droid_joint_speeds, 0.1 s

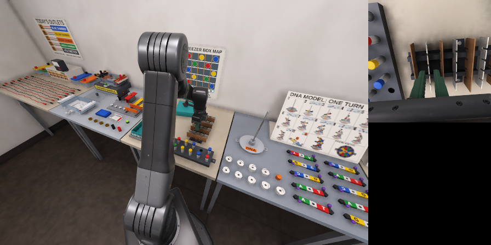R joints 39 38 87 0 55 -79, 402 -364 878, 0 0 -100, 65 -76 0, 15. Torso joints 395. Base. Camera -93 -38 1443, 67 -32 -67, -43 -90 0

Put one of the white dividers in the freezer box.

[0.04, 0.15, 0.09, 0.00, -0.24, -0.04, 0.86, 0.000, 0.000, 0.000, 0.00]
